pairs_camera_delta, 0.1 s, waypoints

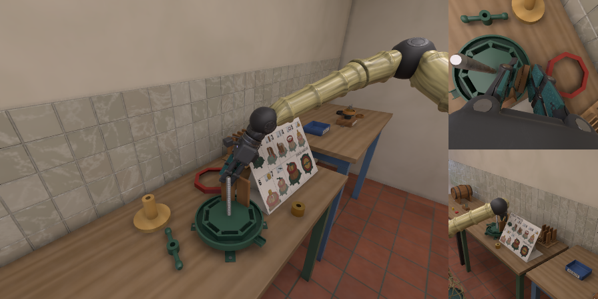R 12 93 718, -47 79 40, -1 -46 89, 29. Base. Camera 575, -2 -89 -45

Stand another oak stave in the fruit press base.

position x=+0 y=-5 z=-2 rotation rx=+0.1 ry=+0.4 rz=+0.2
